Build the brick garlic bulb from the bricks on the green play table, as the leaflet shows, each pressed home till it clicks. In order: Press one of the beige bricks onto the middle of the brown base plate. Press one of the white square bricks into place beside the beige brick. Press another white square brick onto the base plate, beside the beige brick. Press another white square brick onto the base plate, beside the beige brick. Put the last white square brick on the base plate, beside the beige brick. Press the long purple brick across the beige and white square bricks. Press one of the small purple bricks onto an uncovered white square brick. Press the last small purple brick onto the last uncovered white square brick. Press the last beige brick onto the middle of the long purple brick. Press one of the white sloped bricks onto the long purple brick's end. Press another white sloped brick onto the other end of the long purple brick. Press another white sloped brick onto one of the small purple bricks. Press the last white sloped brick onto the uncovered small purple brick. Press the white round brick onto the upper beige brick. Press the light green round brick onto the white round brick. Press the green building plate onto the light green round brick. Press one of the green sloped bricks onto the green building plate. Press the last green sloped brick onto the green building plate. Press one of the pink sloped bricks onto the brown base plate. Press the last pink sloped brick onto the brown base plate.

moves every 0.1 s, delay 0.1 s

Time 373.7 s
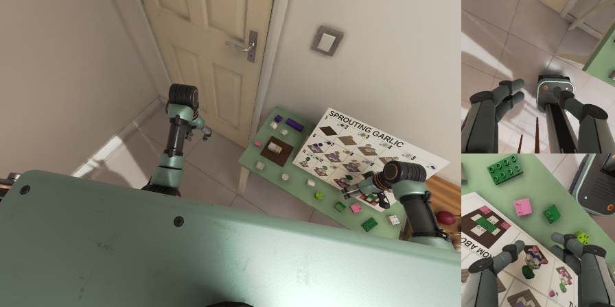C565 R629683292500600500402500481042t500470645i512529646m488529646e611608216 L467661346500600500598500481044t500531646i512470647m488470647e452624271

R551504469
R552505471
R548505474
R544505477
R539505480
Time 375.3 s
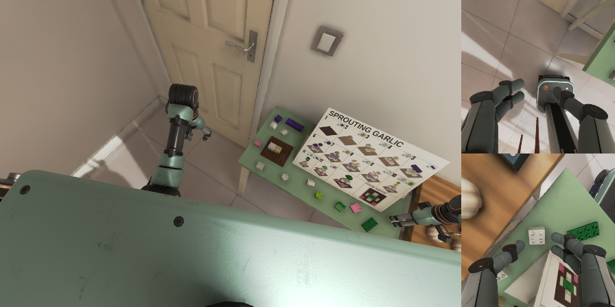C565 R672690268500600500402500481042t500470645i512529646m488529646e623595216 L467661347500600500598500481044t500531646i512470647m488470647e452624271

hold
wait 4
R501502499500501500500
R502505498
R501509498500501500500
R500512499
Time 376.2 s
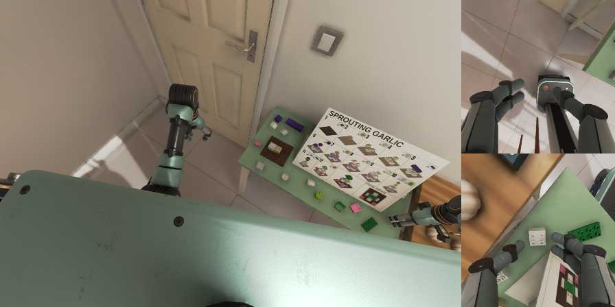C565 R672692268499600500402499481042t500470645i512529646m488529646e623596217 L467661347500600500598500481044t500531646i512470647m488470647e452624271

R499513500
R499511499
R499508499
R499504499
R499502499
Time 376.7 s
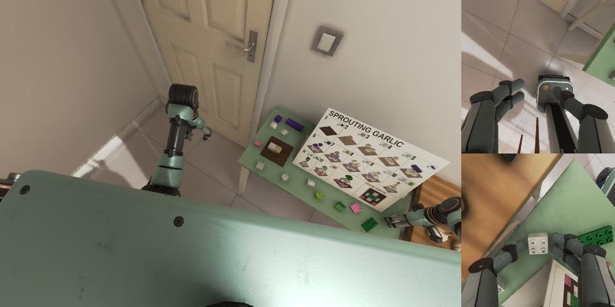C565 R672698268499600500402499482042t500470645i512529646m488529646e620600222 L467661347500600500598500481044t500531646i512470647m488470647e452624271

hold
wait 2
Rt500504500i500496500m500495500
hold
Rt500504500
Rt500504500i500496500m500495500
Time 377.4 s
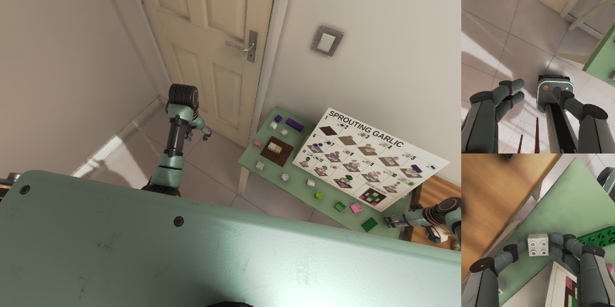C565 R672699268500600500402500482036t500472645i512526646m488526646e620601223 L467661346500600500598500481044t500531646i512470647m488470647e452624271

Rt500504500i500496500m500495500
Rt500504500
Rt500499500i500496500m500501500
Rt500504499i500498500m500496499
Rt500515495i500490497m500488496
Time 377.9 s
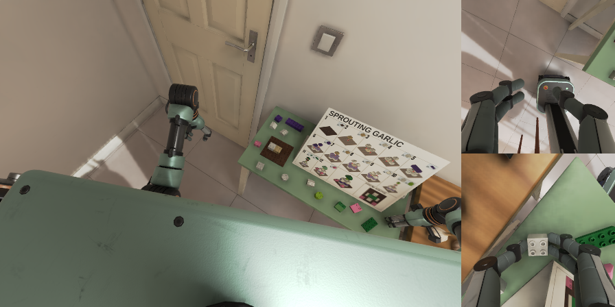C565 R672699268500600500402500482029t500476645i512522646m488522647e620601223 L467661347500600500598500481044t500531646i512470647m488470647e452624271

Rt500525490i500484494m500481493
R498491500t500526489i500481493m500480493
R497479501i500480493m500479492
R491468503501497500500
R480460507501493501500
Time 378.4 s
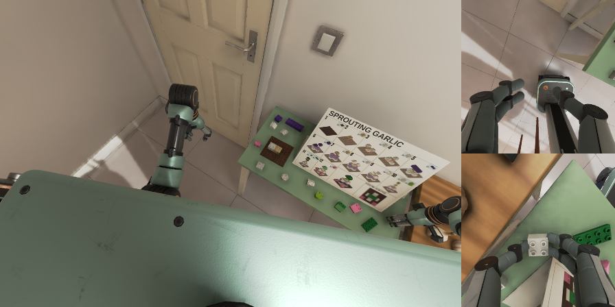C565 R672695268500600500402500482025t500478645i512521646m488521646e621598220 L467661346500600500598500481044t500531646i512470647m488470647e452624271

R467460513501485502500
R455464519501475503500
R446472523501469504500
R442479525502466504500
R441485525502467504500
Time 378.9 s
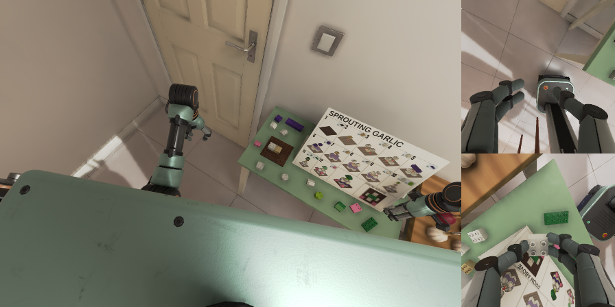C565 R653677277497600501413498450025t500478645i512521646m488521646e628585209 L467661347500600500598500481044t500531646i512470647m488470647e452624272

R441489525502470503500
R439491527502477503500
R441493527502489502500
R441493528501496501500
R442494529
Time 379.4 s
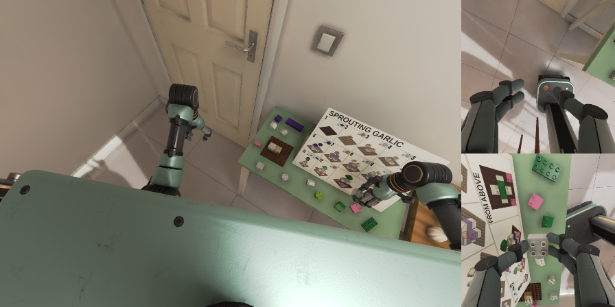C565 R622671291491600502445497417025t500478645i512521646m488521646e618600212 L467661347500600500598500481044t500531646i512470647m488470647e452624271

R441495530
R441496531
R442498533499500498500
R444500536
R447503540498500497500
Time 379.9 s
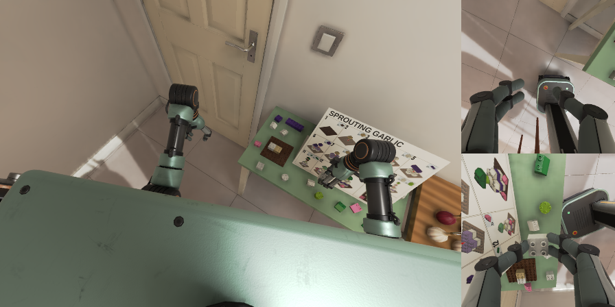C565 R592670307492600501445497416025t500478645i512521646m488521646e586623229 L467661346500600500598500481044t500531646i512470647m488470647e453624271

R453508543498500497500
R463514547498500497500
R476520549499500497500
R487524547500500498500
R495528540
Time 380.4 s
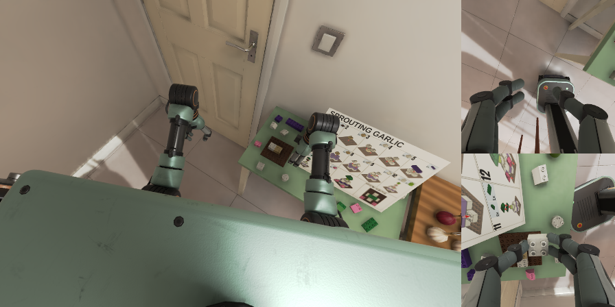C565 R570676332497600497446496416025t500478645i512521646m488521646e559622255 L467661346500600500598500481044t500531646i512470647m488470647e453624271

R498529530500500499500
R500528518
R501520508
R501509501
R501501499
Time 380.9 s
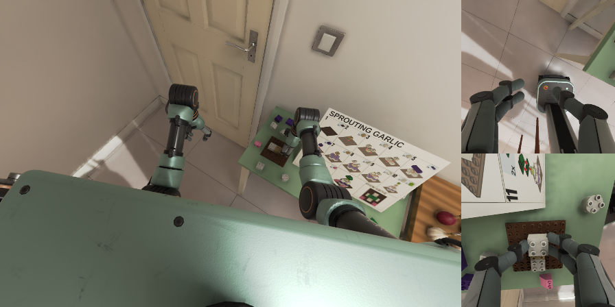C565 R568690346498600496446496416025t500478645i512521646m488521646e560614270 L467661346500600500598500481044t500531646i512470647m488470647e453624270

hold
hold
hold
hold
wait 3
R500503498501500499500
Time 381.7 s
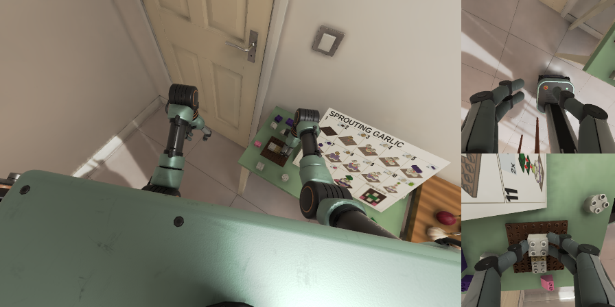C565 R568691346498600497446496416025t500478645i512521646m488521646e560615271 L467661346500600500598500481044t500531646i512470647m488470647e453624271

R500507498501499499500
R500509498501499499500
R500508499
R499506499
R498503501
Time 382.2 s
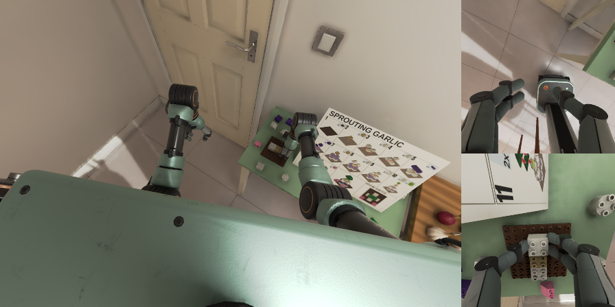C565 R568695346499600498446498416025t500478645i512521646m488521646e560615270 L467661346500600500598500481044t500531646i512470647m488470647e453624271

R498502500
R499502499
R500502499
R500501499
hold
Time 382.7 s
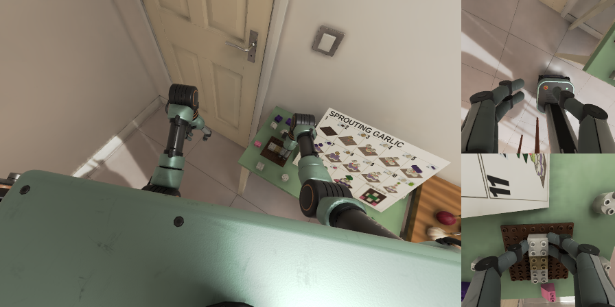C565 R568697346499600498446498416025t500478645i512521646m488521646e560614272 L467661346500600500598500481044t500531646i512470647m488470647e453624271

hold
R500500499
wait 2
R500505499499500499500
R500509499498500497500
R499511499
R500512499i500479492
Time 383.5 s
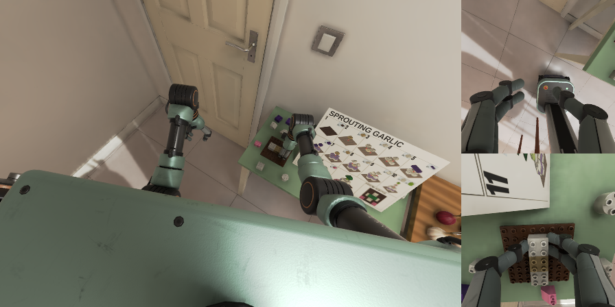C565 R568698347501600497446498416025t500479644i512521646m488521646e560613274 L467661346500600500598500481044t500531646i512470647m488470647e453624271

R500512498i500480493
hold
hold
R500511498
R500505497501500502500
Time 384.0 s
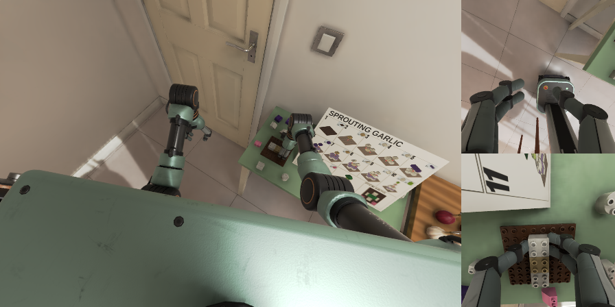C564 R568698348502600497446498416025t500480644i512522646m488522646e561611277 L467661347500600500598500481044t500531646i512470647m488470647e453624272

R500500497501500503500
R500499497501500502500
hold
hold
R500500498
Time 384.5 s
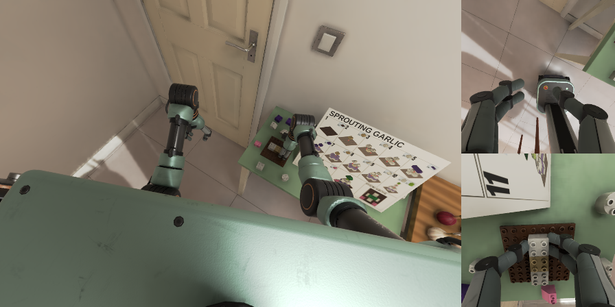C565 R568697346499600498446498416025t500479644i512522646m488521646e560614272 L467661346500600500598500481044t500531646i512470647m488470647e453624271

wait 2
Rt500519492i500485495m500484495
Rt500507498i500495499m500494499
Rt500499500i500501500m500501500
Rt500498500i500502500m500502500
Rt500497500i500503500m500503500
Rt500496500i500504500m500504500
